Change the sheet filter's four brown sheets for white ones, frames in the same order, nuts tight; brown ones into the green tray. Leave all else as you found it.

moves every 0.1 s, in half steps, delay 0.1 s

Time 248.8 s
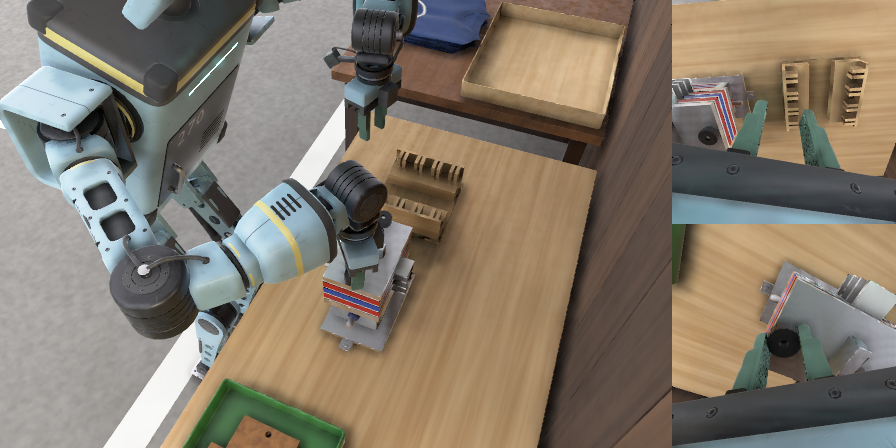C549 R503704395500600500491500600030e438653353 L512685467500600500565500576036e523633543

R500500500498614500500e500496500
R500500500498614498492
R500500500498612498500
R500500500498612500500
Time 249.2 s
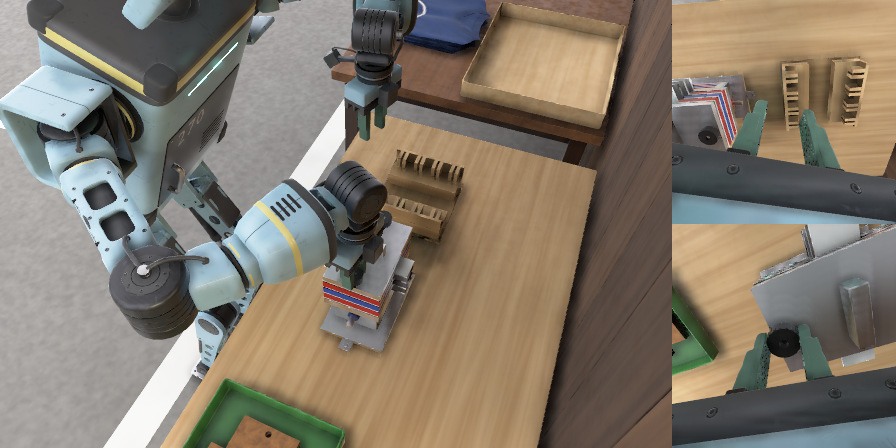C549 R503704395500600500569500572030e437653353 L512685467500600500565500576036e523633543

R500500500498614500500
R500500500498614500500e502496500
R502500500498612500500
R502500500498612500500
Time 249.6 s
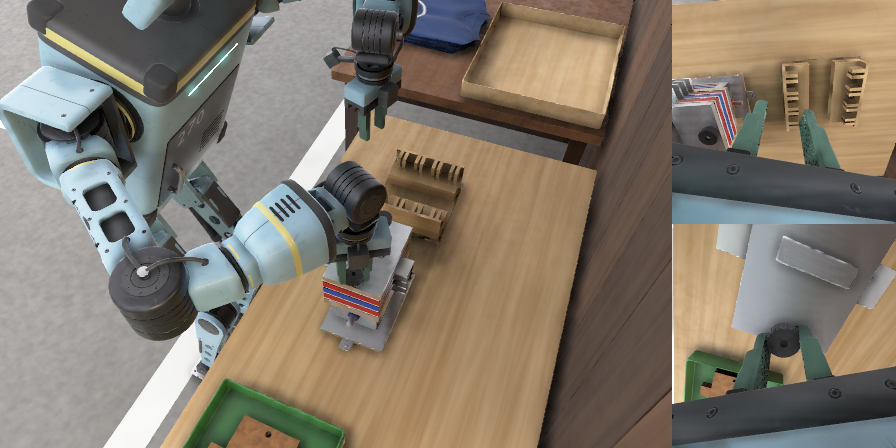C549 R503704395500600500600500496030e437653353 L512685467500600500565500576036e523633543

R502500500498614500500
R502500500498614500500
R502500500498614500500e500498500
R502500500498614498500
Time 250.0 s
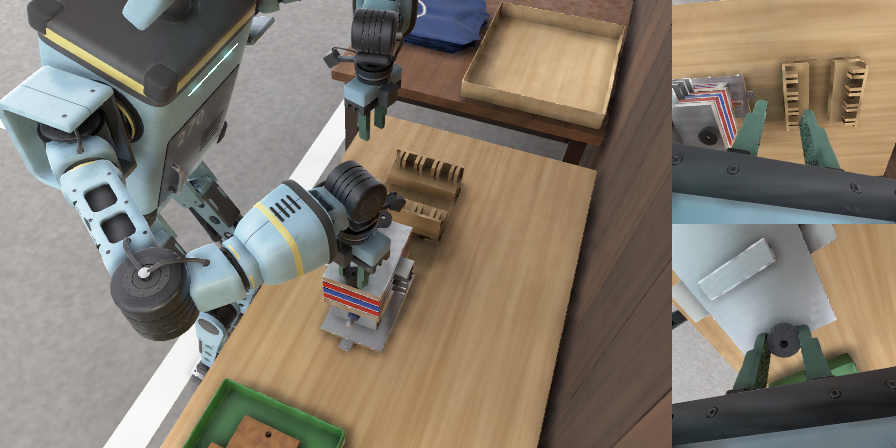C549 R503704395500600500562500422030e438654353 L512684467500600500565500576036e523633543

R502500500498612498500
R502500500498612498500
R502500500498614498500
R502500500498614500500e500498500
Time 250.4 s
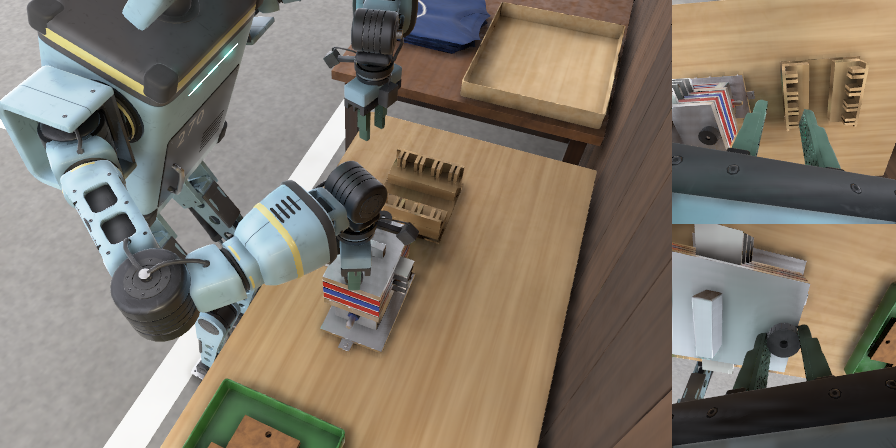C549 R503704395500600501482501402030e437655353 L512685467500600500565500576036e523633543

R502500500498614500500
R502500500496614499500
R502500500496612499500
R502500500498612500500
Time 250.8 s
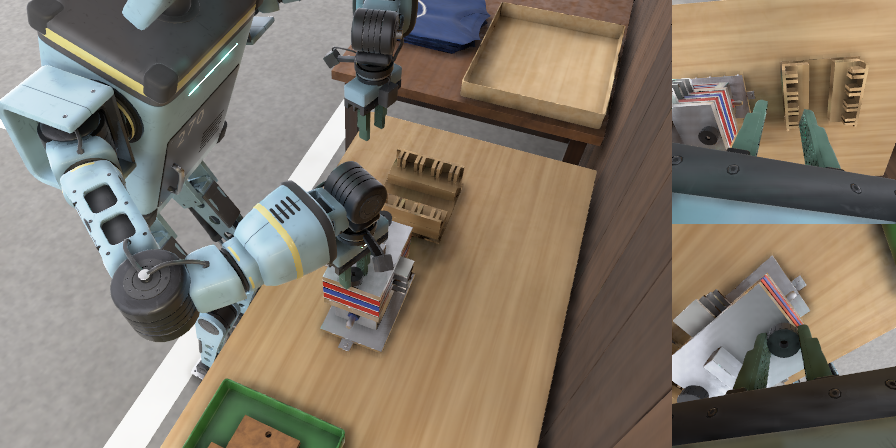C549 R503704395500600500414501449030e437655353 L512685467500600500565500576036e523633543

R502500500498614500500e502498500
R502500500498614500500
R500500500498612500500
R500500500498612500500
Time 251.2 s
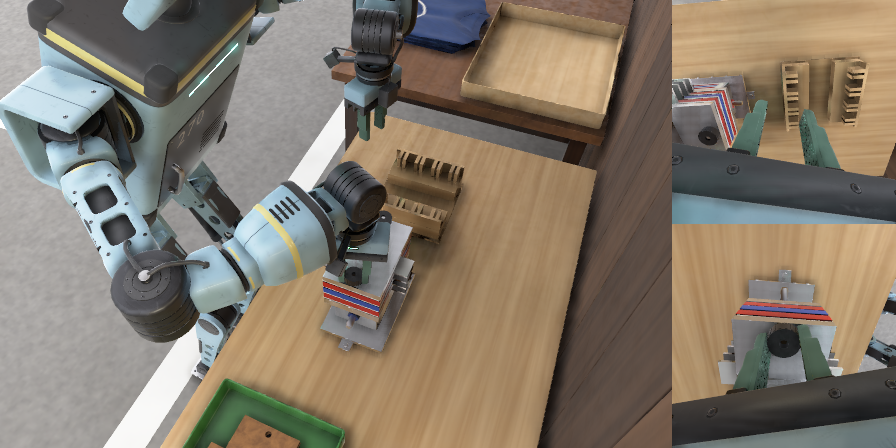C549 R503704395501600500405500531030e437655353 L512685467500600500565500576036e523633543

R500500500498580500500
R500500500500534500500
hold
hold
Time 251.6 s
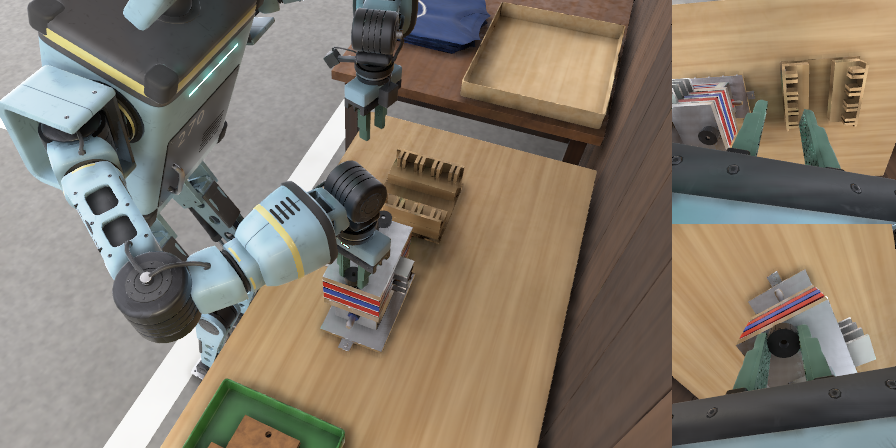C549 R503704395500600500422500563030e438656353 L512685467500600500565500576036e523633543

R500498500500452500511
R500498500502406500500e500490500
R502498500502388500500
R500498498500388500500
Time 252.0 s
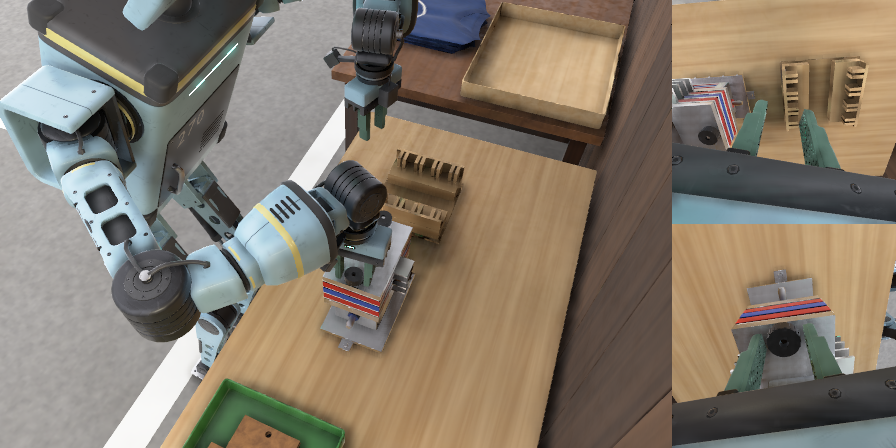C549 R503704395500600500400500501041e438654353 L512684467500600500565500576036e523633543

R500502500500386500500
R500500500502386500500
R500500500502388502500
R500500500500388500500
